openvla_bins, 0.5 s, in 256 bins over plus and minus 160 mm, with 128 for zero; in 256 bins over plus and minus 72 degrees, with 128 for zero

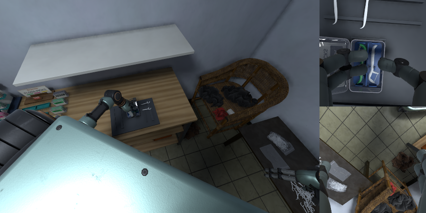R 555 324 534, 0 53 85, -91 -35 21, 126, tips 0 -75 146, 12 74 147, -12 74 147. L -181 37 881, 34 40 85, 29 81 -51, 13, tips 0 16 130, 12 -14 131, -12 -14 131. Base. Head 24 58. Camera 819, 0 -53 -85

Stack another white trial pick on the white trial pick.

128 128 128 128 128 128 255 128 128 128 128 128 128 128 128 128 132 122 131 137 137 154 26 128 128 128 128 128 128 128 128 128 128 128 128 128 128
